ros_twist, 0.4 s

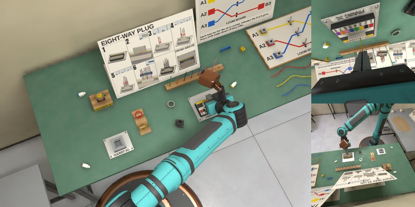R 480 -332 99, 66 18 -73, -26 97 0, 1. Camera -30 -27 1392, 37 -5 -93, -14 -99 0

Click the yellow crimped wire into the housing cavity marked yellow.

twist: {linear: {x: 0.000, y: 0.001, z: 0.015}, angular: {x: 0.00, y: 0.00, z: 0.00}}
gripper: {position: 0.000}
